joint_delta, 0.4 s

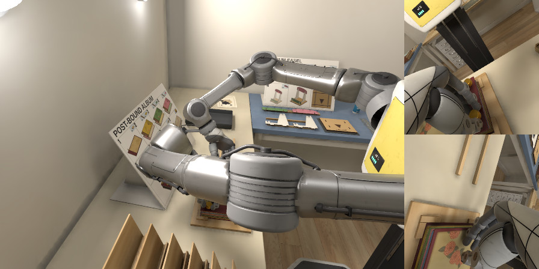R joints 81 49 -97 76 -47 90 -33, 538 -123 865, -28 72 -64, -69 -61 -39, 8, tips 17 38 135, 26 63 135, 7 63 135, -11 44 71. L joints 91 29 -105 62 -41 89 47, 573 36 861, 0 1 -100, 99 16 0, 12, tips 16 -36 134, 26 -64 136, 7 -66 136, -11 -43 71. Torso joints 647. Base. Camera 535 551 1411, 11 -85 -52, -99 -15 4

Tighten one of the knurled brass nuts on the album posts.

R496497498498498497499505t500500500i503510503m500500501r500500501 L541430472471385602221488t501485495i499508497m499508496r500500495 T502 B500500500
